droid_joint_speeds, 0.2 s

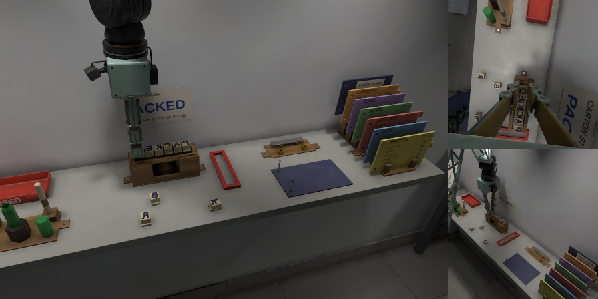R joints 49 44 95 1 39 130, 592 -633 111, 5 -3 -100, 0 -100 3, 23. Torso joints 162. Camera 579 67 578, -24 -78 -58, -96 28 2

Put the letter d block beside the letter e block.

[-0.02, 0.10, -0.21, -0.05, 0.29, 0.06, 1.00, 0.000]
